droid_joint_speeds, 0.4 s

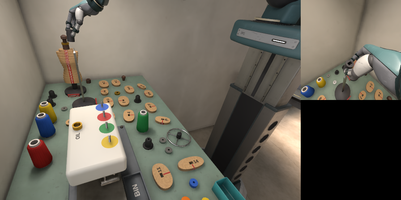R joints 28 55 74 3 45, 748 -326 349, 47 24 -85, 46 -89 0, 12, tips 15 29 124, 15 68 125, 6 45 64. Torso joints 866. Base. Camera 721 400 478, -37 -76 -54, -92 39 7

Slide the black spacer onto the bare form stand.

[-0.01, 0.04, 0.14, -0.24, 0.04, 1.00, 0.000, 0.000, 0.000, 0.000, 0.000, 0.000, 0.000, 0.000, 0.000, 0.000, 0.000, 0.000, 0.000]
